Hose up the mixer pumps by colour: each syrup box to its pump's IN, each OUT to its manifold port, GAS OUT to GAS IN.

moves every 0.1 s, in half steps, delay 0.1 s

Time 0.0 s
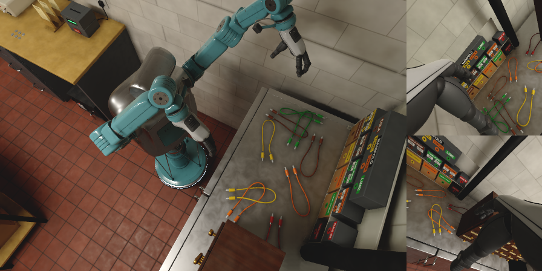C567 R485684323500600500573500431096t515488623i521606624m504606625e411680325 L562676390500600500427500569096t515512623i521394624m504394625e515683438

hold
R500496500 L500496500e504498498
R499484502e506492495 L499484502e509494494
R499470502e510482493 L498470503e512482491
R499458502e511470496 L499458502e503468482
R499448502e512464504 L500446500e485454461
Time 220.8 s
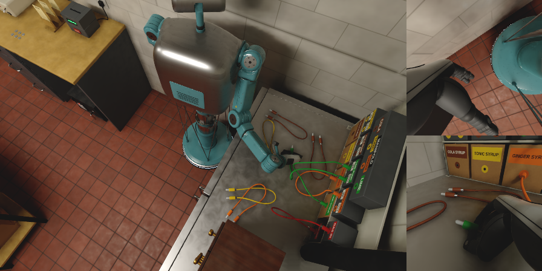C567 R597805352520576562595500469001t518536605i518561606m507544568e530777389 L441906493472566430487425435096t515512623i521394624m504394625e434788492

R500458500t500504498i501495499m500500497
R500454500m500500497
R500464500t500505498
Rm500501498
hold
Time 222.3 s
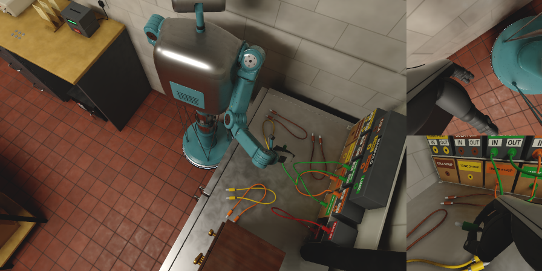C567 R579780347520575563587517453002t518535606i518561607m507545563e524772385 L441906493472566430487425435096t515512623i521394624m504394625e434788492

R480446470494534511500
R485444471493534510500
R489444472491532508500
R493446472490532507500
R498446473487534508500
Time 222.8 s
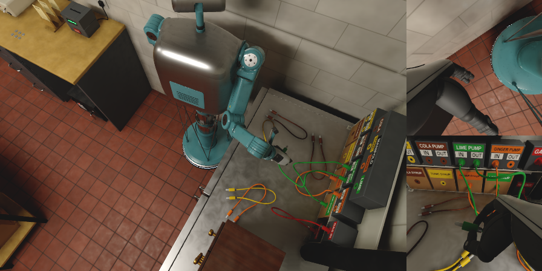C567 R574764338531581549564521426003t518535606i518561607m507545563e520766379 L441906493472566430487425435096t515512623i521394624m504394625e434788492

R502448474485534506500
R505450474486532505500
R509450474486532502500e496476479
R514450475484532501500e490474480
R517454475483532500500
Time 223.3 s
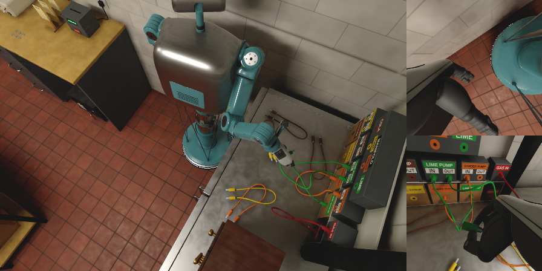C567 R576750330539588527538512408003t518535606i518561607m507545563e518760374 L441906493472566430487425435096t515512623i521394624m504394625e434788492

R519458474483532500500e520488483
R527460475482532497500e532490481
R531462476482532497500
R531466476482532497500
R534472475484532495500
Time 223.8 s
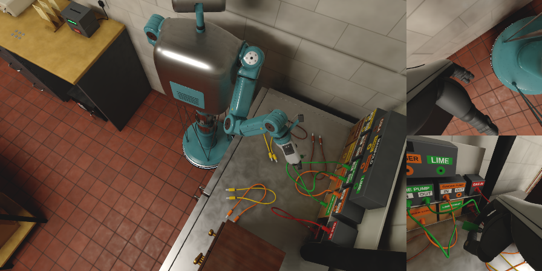C567 R582739322545590501509496400003t518535606i518561607m507545563e525756369 L441906493472566430487425435096t515512623i521394624m504394625e433788492

R539478475483532492500
R545484474483532492500
R548490473484530491500
R548498473484530491500
R548504473484532491500
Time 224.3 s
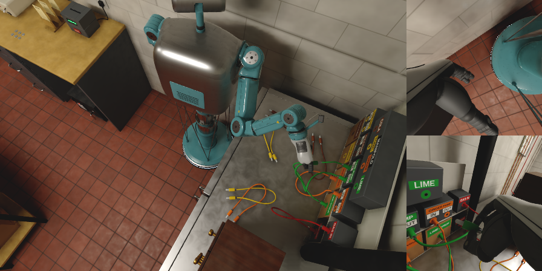C567 R594734314547584475480483404003t518535606i518561607m507545563e534755366 L441906493472566430487425435096t515512623i521394624m504394625e433788492

R551508473486534492500t500507497i501493497
R555510471489534494500t500509496i501492496
R560514467492534497500t500510495i502490495
R564514466494532501500t500512494i502489494e581484499
R563512467496522502500t501513493i503487493e581486506
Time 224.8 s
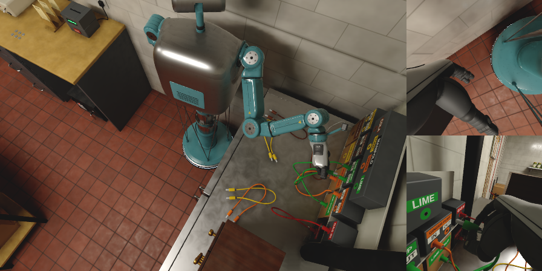C567 R608737305540579453450475417002t518536605i518561607m507545563e551753365 L441906493472566430487425435096t515512623i521394624m504394625e433788491

R555512471499510502500t501514492i503486492
R530508483
R509500494
hold
Rt501510495i499490495
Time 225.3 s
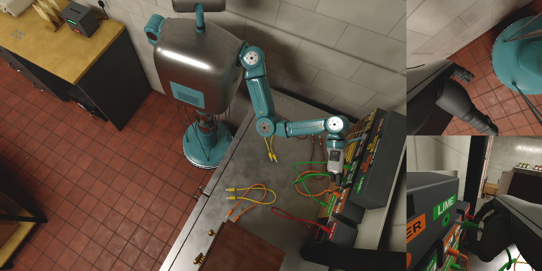C567 R617739299535579449445474421001t518536605i521561607m507545563e560751366 L441906493472566430487425435096t515512623i521394624m504394625e433788492

Rt501506497i499494497m500501499
Ri499494497
Rt501506497
hold
hold
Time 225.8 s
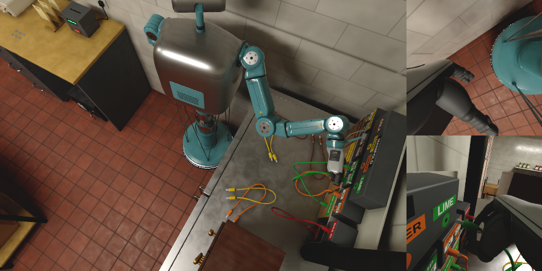C567 R617738299536579449445474421003t518536606i518561607m507546562e559751366 L441906493472566430487425435096t515512623i521394624m504394625e433788492

R501502498
R505504496t500505498i501495498m500499501
R510506493500502500500
R512506491t499504498
R513506490i501496498
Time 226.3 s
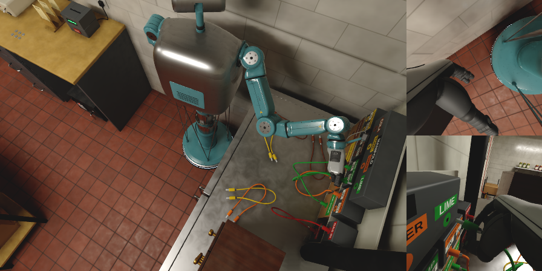C567 R618739298535579449444474421003t519535606i518561608m507545563e561751366 L441906493472566430487425435096t515512623i521394624m504394625e433788492

R513502490
R513500492
R512498494t500504499
R510496497
R507494500
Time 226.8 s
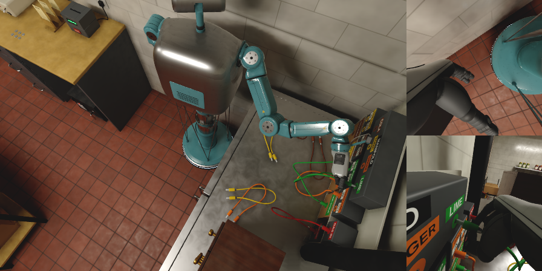C567 R621740296535579449444474421003t518535606i518561608m507545563e563750366 L441906493472566430487425435096t515512623i521394624m504394625e433788492

R504492501
R506492502
R507492500t501505498i501495498e514500505
R507496498t501506497i501494497e516504509
R505502496t501507497i501493497e513506510
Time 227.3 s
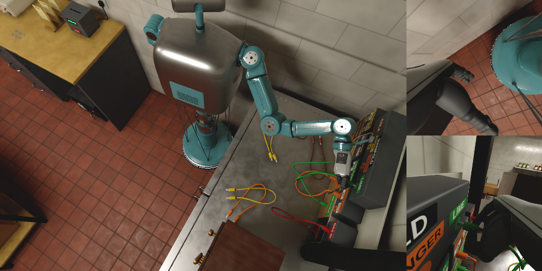C567 R623738297535579449444474421003t517535606i518561608m507545563e566749367 L441906493472566430487425435096t515512623i521394624m504394625e433788492

Rt502508496i501492496 Le498500499
Rt502509496
hold
hold
R510500497502502507500t502511495i502490495
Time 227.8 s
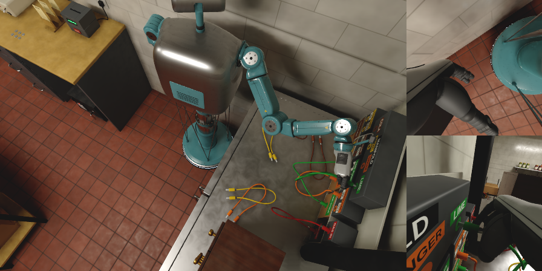C567 R623738296535579449444474421002t517536605i518561607m507545563e567750368 L441906493472566430487425435096t515512623i521394624m504394625e433788492

R517500498504502511500t504518490i504483490m500500501
R521500496504502508500t505522486i505479486
R524500495t505522486
R524500495m500500499
R526500495
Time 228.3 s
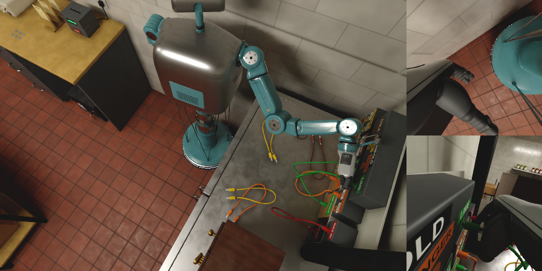C567 R625738296530582451443474422001t516537605i518561607m507545564e570746367 L441906493472566430487425435096t515512623i521394624m504394625e433788492

R528500493
R529502495
hold
R526502495
hold
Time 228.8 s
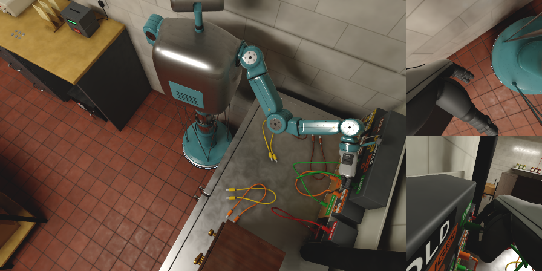C567 R625738296530581450442474423000t515537604i518561607m507545563e571746368 L440906493472566430487425435096t515512623i521394624m504394625e433788492

hold
hold
hold
hold
R520502500
R509500502t505518489i504480489
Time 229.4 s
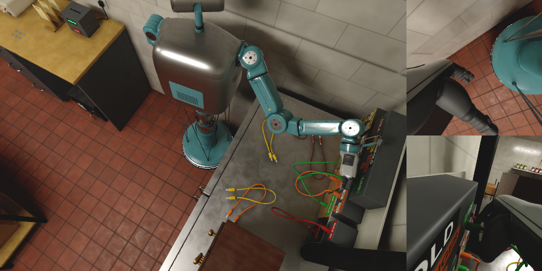C567 R626738295530581450443474422000t515538604i518561607m507545563e572745368 L440906493472566430487425435096t515512623i521394624m504394625e433788492

R498500503500500500500t504513493i503485493
R495500504500502500500t501505498i501495498
Rt499500500i499500500
Rt498499499i499501499
Rt499498499i499501499
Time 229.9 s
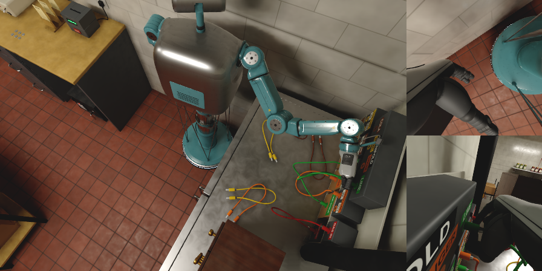C567 R626738296530581450442474422004t515536605i518563608m507545563e571746368 L441906493472566430487425435096t515512623i521394624m504394625e433788492

Rt500498500i500501499
Rt500497502i500501500
Rt500498500i500501500
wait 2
R497500500t500498500m500499503
R481502506499498502500t501497501m500499506
R467504510t502497501m500500507
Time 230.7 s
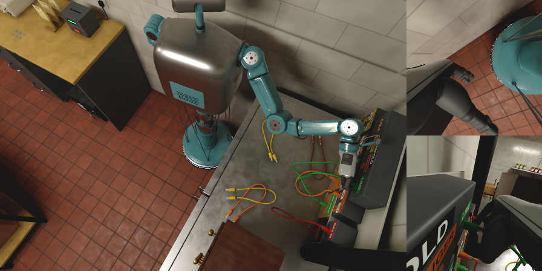C567 R624738296530581450443473422008t515531605i518565607m507544565e569747367 L441906493472566430487425435096t515512623i521394624m504394625e433788492

R474504508502498501500t502498501m500500506
R489502504m499500506
hold
Rt501502501i500498501m500500503
Rt501504500i500496500
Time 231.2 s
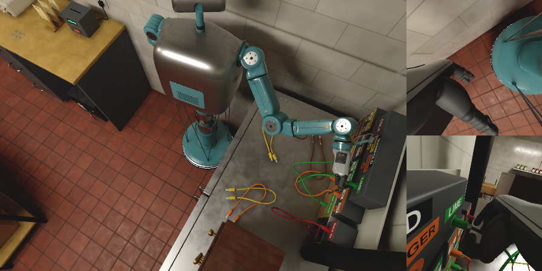C567 R620739297530582451444473422009t517530606i518565608m506543573e567749367 L441906493472566430487425435096t515512623i521394624m504394625e433788492

Ri500495500
R501500498t500503500i500495500
Ri501495500
Rt500502500i501495500
Rt500502500i501495500
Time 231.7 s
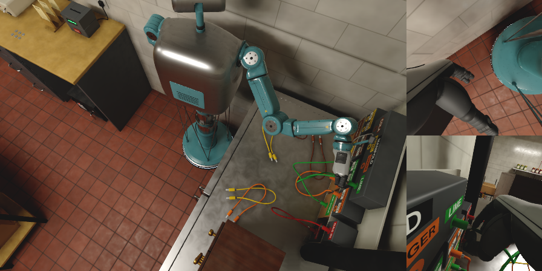C567 R620739297530582451444473422002t518534606i518558608m507543574e567749367 L441906493472566430487425435096t515512623i521394624m504394625e433788492

Rt500502500i500495500
Rt500503500i500495500
Rt500503500i501495499
Rt500504499i500497499
Rt500503498i501496498
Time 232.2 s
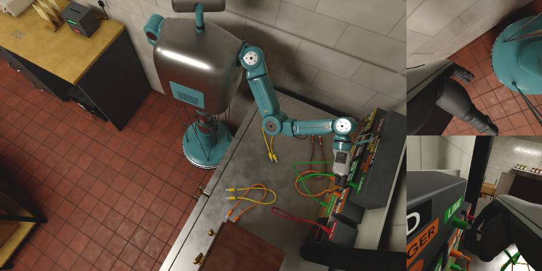C567 R620738297530582451444473422000t518536607i519554609m507543574e567749367 L441906493472566430487425435096t515512623i521394624m504394625e433788492

Rt501508495i502491494m500500497
Rt502513492i503486491
Rt501514491i502485490m500500497
R506500499t501512493i501487492m500500497
R510498497t501513493i502487492m500500497
R515496496t501514492i502486491m500500497
